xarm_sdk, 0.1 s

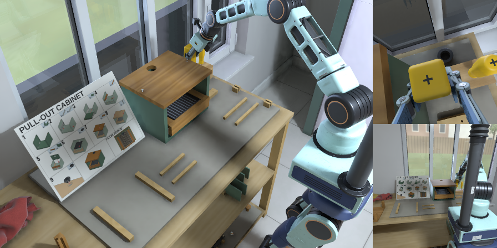R 770 -155 171, 50 0 -87, -2 -100 -1, 41. Base. Camera -153 956 1119, 47 -56 -68, -76 -64 0
arm.set_servo_cartesian([770.1, -155.2, 170.8, -179.4, -29.7, -1.4])
arm.set_gripper_position(253)
base.move(0.0, 0.0, 0.0)

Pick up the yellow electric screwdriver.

arm.set_servo_cartesian([770.1, -155.2, 196.8, -179.5, -29.7, -1.4])
arm.set_gripper_position(196)
base.move(0.1, 0.0, 0.0)
